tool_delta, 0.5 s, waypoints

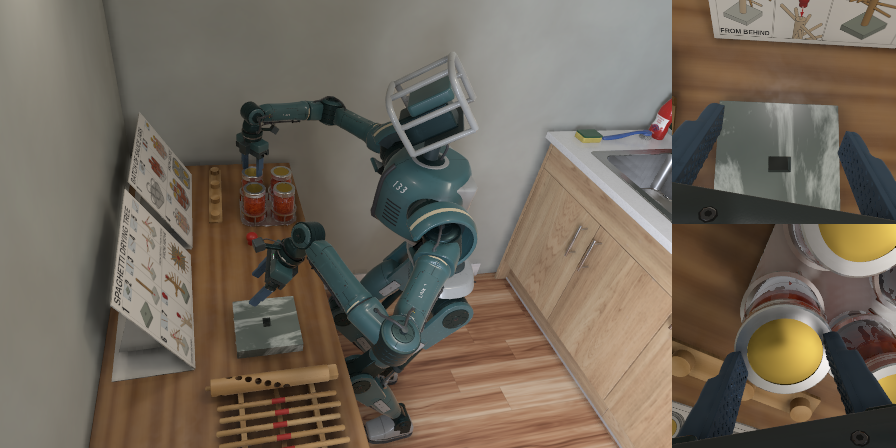R -192 943 1452, 0 100 0, 77 0 -63, 57. L -104 896 856, -55 83 -2, -5 -1 100, 85. Base. Camera 1082, 6 62 78, 99 -10 0

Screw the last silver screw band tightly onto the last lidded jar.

R501483480504499487501 L502501502500500500500 B500500500
